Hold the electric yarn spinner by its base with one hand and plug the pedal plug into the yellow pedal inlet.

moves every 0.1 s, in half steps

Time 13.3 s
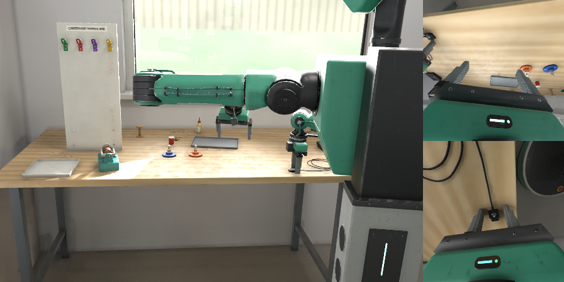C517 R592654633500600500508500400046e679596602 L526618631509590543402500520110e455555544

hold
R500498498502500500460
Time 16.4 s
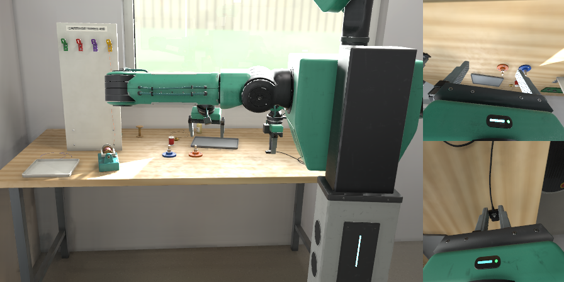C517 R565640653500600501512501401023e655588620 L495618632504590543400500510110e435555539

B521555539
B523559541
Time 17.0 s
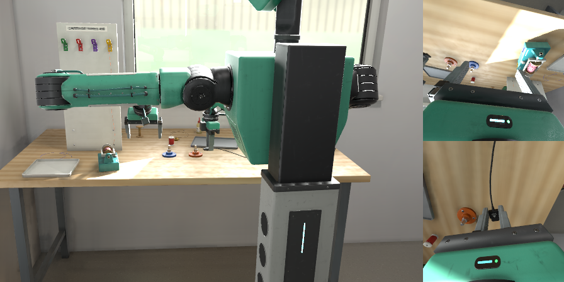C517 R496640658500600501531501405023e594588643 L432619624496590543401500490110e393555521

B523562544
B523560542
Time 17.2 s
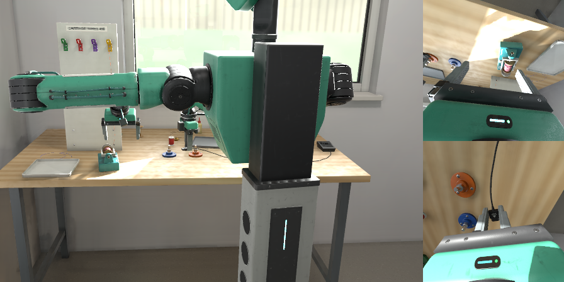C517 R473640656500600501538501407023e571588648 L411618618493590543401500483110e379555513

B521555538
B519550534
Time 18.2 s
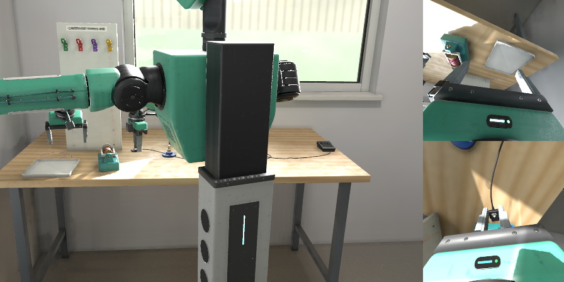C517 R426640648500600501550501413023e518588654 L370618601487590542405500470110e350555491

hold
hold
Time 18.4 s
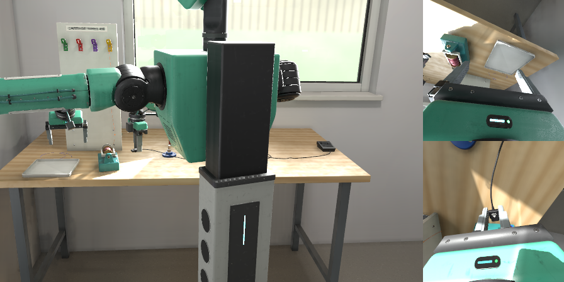C517 R426640648500600500550501413023e518588654 L370618602487590542405500470110e350555490

hold
hold
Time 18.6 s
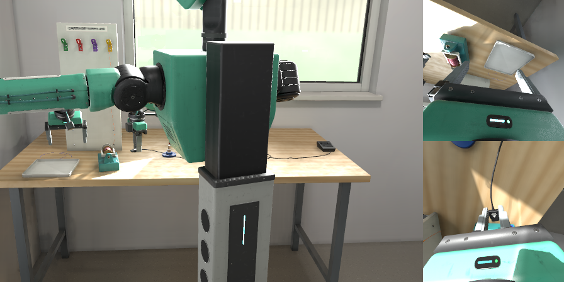C517 R426640648500600501550501413023e518588654 L369618601487590542405500470110e350555490

R502498500500502500500 L514498502
R500500502 L527500509
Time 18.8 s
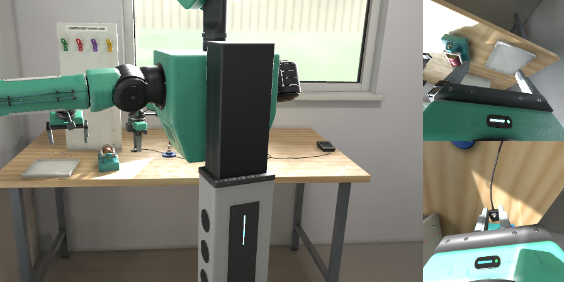C517 R426640648500600500549500413023e518588654 L371619602487590542405500470110e350557491

R497500506500506500500 L546504516
R497500508500508500500 L563506523
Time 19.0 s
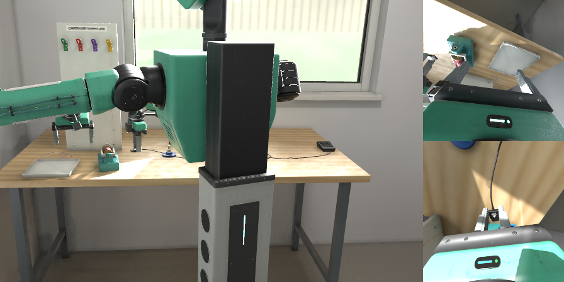C517 R425640649500600500547500412023e517588654 L376619604487590542405500470110e350565494

R494502509500510500500 L578508532
R494502511500512502500 L589510536500502500500
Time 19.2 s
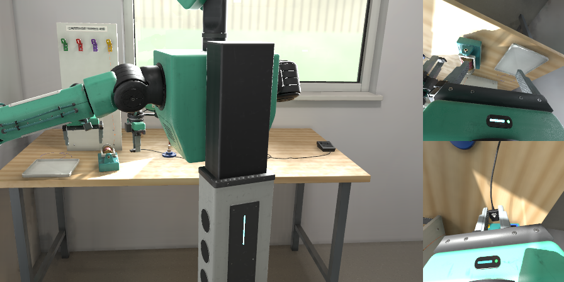C517 R424641650500600500544500410023e517588653 L385620608487590542405500470110e350578500

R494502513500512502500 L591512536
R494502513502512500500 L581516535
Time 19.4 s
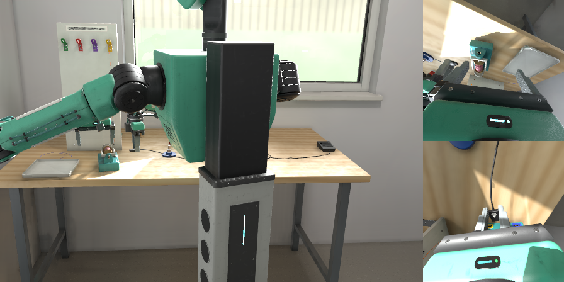C517 R423641652500600500539500408023e516588653 L395622612488590542404500471110e353591510

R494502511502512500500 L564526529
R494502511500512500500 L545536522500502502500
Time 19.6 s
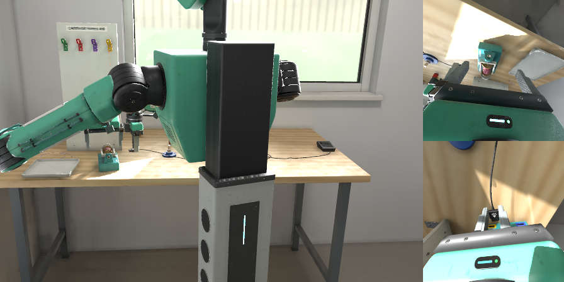C517 R422642654500600501535501406023e515588653 L401625615487590542404500471110e356599518

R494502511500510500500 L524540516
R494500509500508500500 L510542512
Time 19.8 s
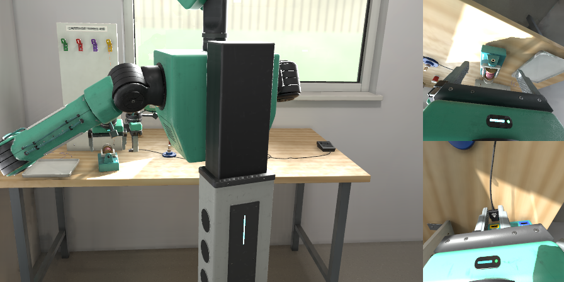C517 R421642655500600501532500405023e514588652 L403630617487590542404499471110e358603520

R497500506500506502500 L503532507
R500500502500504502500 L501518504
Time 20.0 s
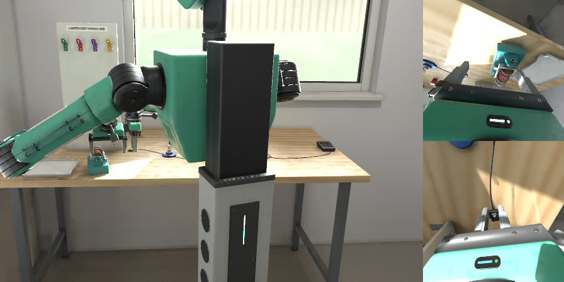C517 R421643655500600500530500404023e513588652 L402633618487590542404500471110e359604520

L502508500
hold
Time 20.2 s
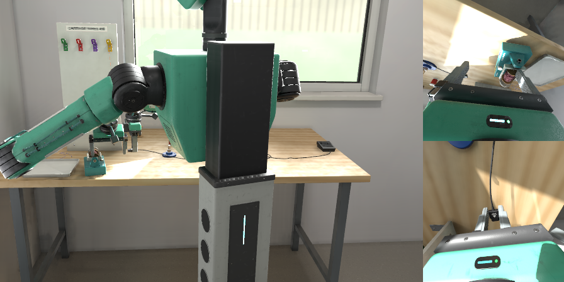C517 R421643655500600500529500404023e514588652 L403634618487590542404500472110e359605520

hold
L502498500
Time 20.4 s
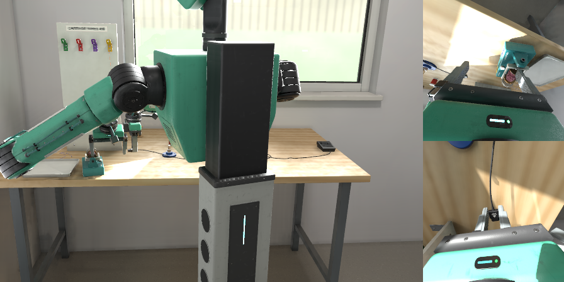C517 R421643655500600500529500404023e514588652 L403634618487590542404500472110e359605520

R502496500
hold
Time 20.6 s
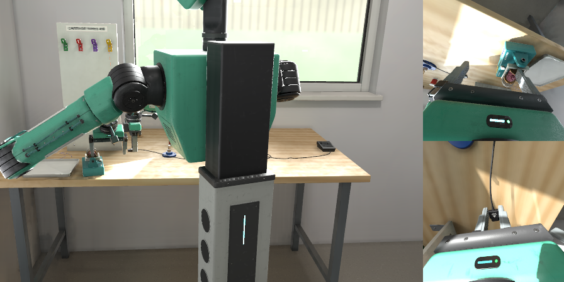C517 R421642656500600500529500404023e514588652 L403634618487590542404500472110e359605520

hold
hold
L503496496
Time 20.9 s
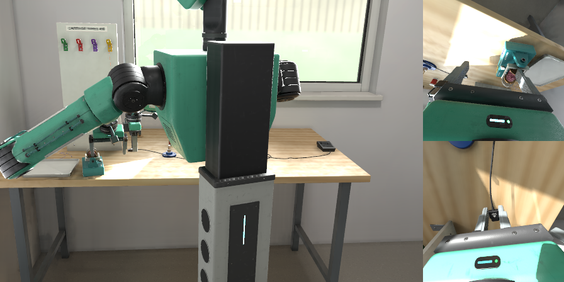C517 R421642656500600500529500404023e513588652 L403634618487590542404500472110e359605520

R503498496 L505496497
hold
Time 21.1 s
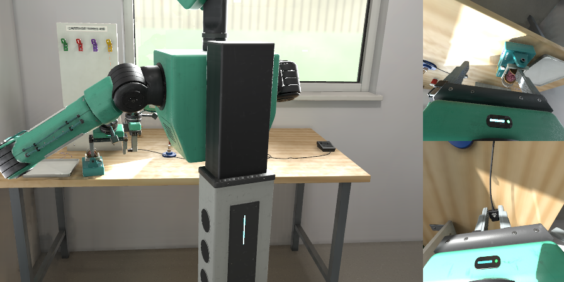C517 R421642655500600500529500404023e513588652 L403634618487590542404500472110e359605520

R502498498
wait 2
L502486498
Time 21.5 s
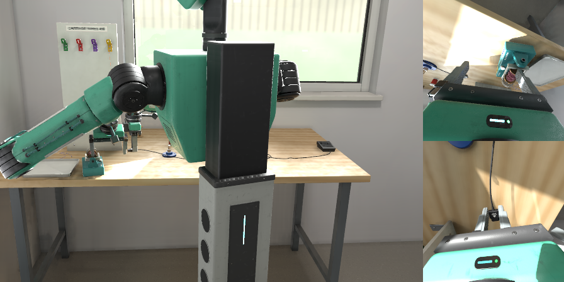C517 R421642655500600500529500404023e513588652 L403634618487590542404500472110e359605520

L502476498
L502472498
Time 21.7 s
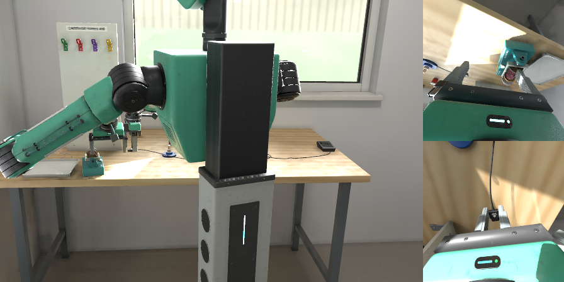C517 R421642655500600500529500404023e513588652 L403632618487590542404500472110e359604520

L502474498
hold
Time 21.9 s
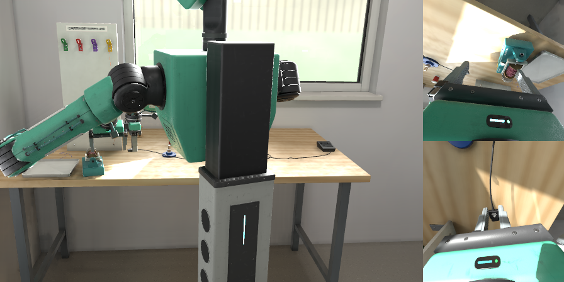C517 R421642655500600500529500404023e513588652 L403629618487590542404500472110e359604521

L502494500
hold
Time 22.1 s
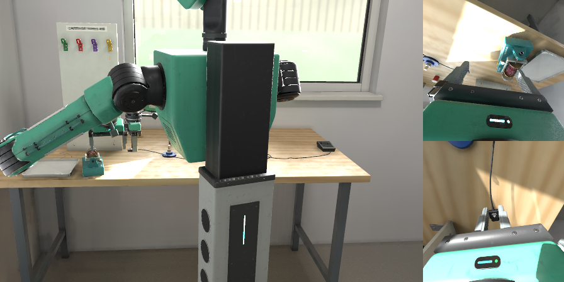C517 R421642655500600500529500404023e513588652 L403629618487590542404500472110e359604522

hold
B499501500
B495508502
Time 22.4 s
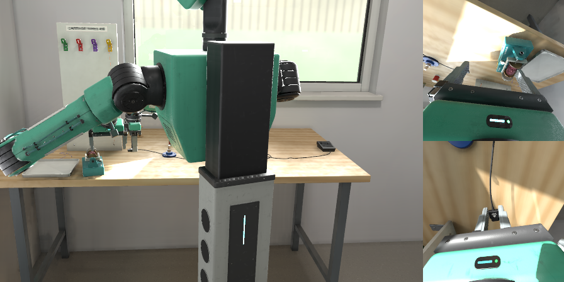C517 R421642655500600500529500404023e513588652 L403629618487590542404500472110e359604521

B488520504
B482530506
